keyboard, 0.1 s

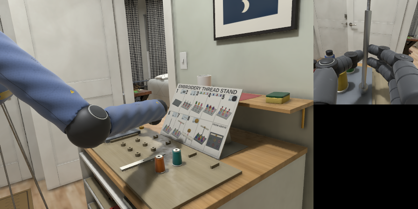R -200 281 1228, -62 -1 78, 78 0 62, 5, tips 0 -15 176, 15 13 178, -15 13 177. Camera 422, -2 21 98, 100 8 0

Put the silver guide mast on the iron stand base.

> x5 index 0 -1 0 middle 0 -1 0
